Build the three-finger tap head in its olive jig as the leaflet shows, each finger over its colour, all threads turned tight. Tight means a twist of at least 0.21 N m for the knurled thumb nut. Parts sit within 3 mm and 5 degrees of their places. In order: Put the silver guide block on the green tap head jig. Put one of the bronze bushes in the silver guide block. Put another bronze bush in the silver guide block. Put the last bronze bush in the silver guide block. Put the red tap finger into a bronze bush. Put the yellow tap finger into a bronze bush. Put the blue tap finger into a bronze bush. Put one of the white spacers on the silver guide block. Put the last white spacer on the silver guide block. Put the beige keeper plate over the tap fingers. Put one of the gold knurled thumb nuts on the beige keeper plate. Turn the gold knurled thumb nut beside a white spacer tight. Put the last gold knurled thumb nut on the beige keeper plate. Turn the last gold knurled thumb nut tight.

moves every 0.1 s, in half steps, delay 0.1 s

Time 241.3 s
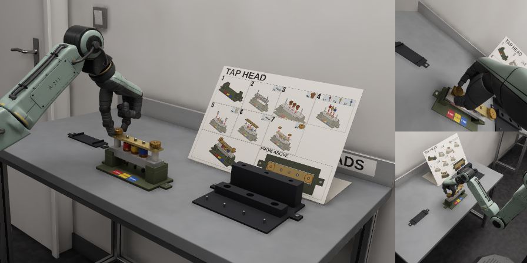C517 R451584523500600501562500578017t514530649i525578650m509554584r486550574e390574441

Rt487509500i512492500
Rt496509500i505492499
Rt504509500i498491499
Rt508509499i494490498
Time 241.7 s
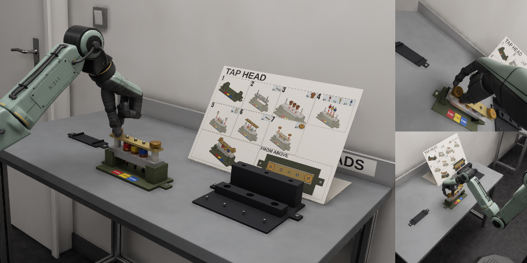C517 R451584523500600501562500578002t501540649i538568650m509554584r486550574e390574441

Rt509506500i495493498
Ri495494498
Rt509504500i495495498
Rt510504499i494495497
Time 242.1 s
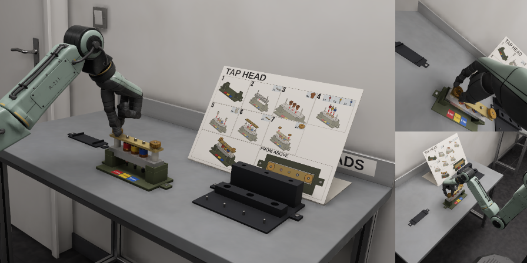C517 R451584523500600501562500578002t504540649i535568651m509554584r486550574e390574441

Rt511504498i493495497
Rt512505498i493495497
Rt512506498i493494497
Rt511508498i494493497
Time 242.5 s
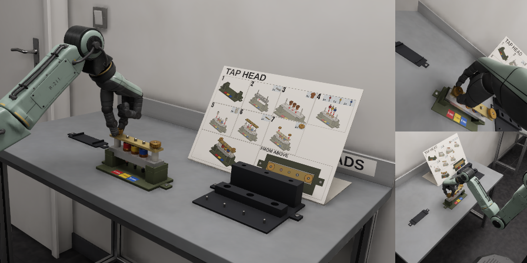C517 R451585523500600501562500578009t511535649i528572650m509554584r486550574e390574441

Ri496492498
Rt504500500i497500500
Rt502498500i499503500
Rt502497500i500504500
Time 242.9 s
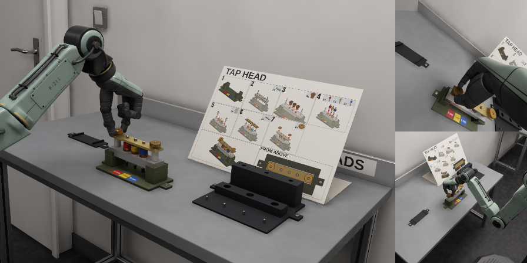C517 R451584523500600501562500578013t517533649i521574651m509554584r486550574e390574441

Rt498498499i503503499
Rt491501500i509500500
Rt485505500i514495500
Rt485509500i514492500
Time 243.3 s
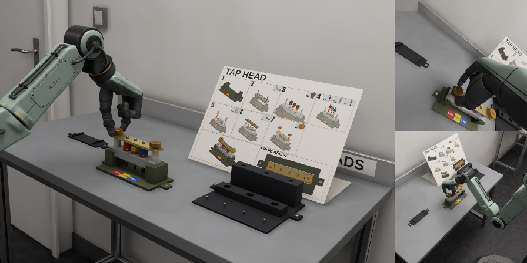C517 R451584523500600501562500578017t514530649i525578650m509554584r486550574e390574441

Rt492509499i507491499
Rt501509500i500491499
Rt507509499i495491498
Rt508509500i494491498
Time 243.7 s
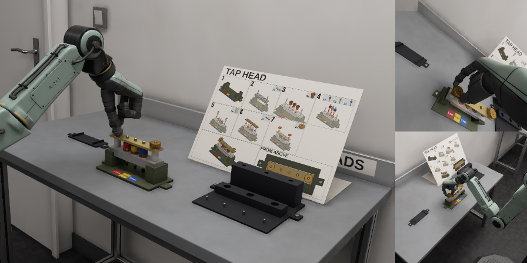C517 R451584523500600501562500578002t501540649i538568650m509554584r486550574e390574441

Rt508505500i495494498
Rt509504500i495494498
R500502500t510504499i495495497
Rt511504499i494495497
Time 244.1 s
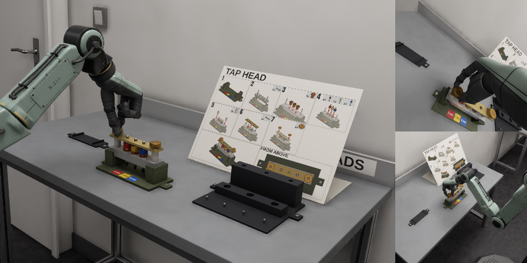C517 R451584523500600501562500578003t505539649i534568651m509554584r486550574e390574441

Rt511505498i493495497
Rt512506498i493494497
Rt512507498i494493497
Rt511508498i495493498
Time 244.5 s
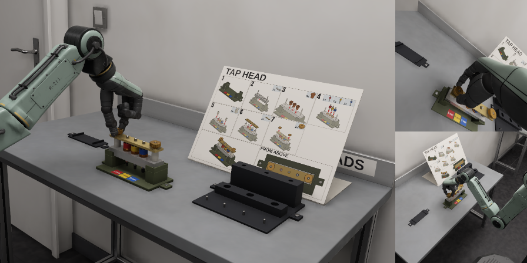C517 R451585523500600501562500578010t512534649i526573650m509554584r486550574e390574441

hold
Rt503499500i498502500
Rt501496500i499504500
Rt499497500i501504500
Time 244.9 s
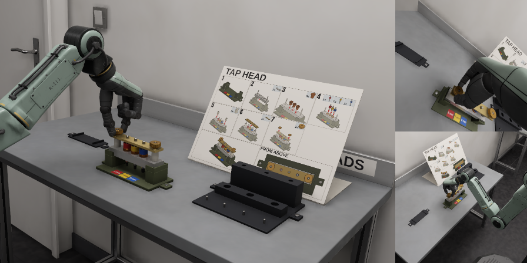C517 R451585523500600501562500578014t517532649i521575650m509554584r486550574e390574441

Rt494499500i507501500
Rt488504500i513497500
Rt485508500i515493500
Rt489510499i510491499
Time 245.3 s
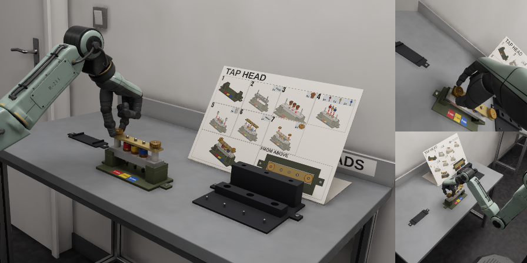C517 R451585523500600501562500578014t508532649i532576651m509554584r486550574e390574441

Rt497509500i503492499
Rt504509499i496491498
Rt508509499i494491498
Rt509506500i495494499
